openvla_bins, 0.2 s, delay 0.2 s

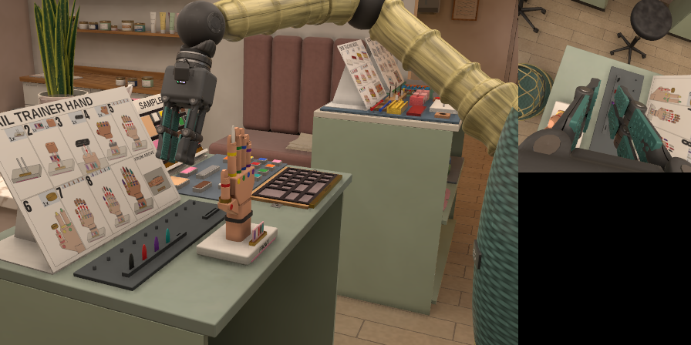R -144 -36 979, -18 98 -10, -92 -13 37, 24. Camera 481, 2 -95 -30

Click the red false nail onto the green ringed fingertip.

111 158 131 128 128 128 65
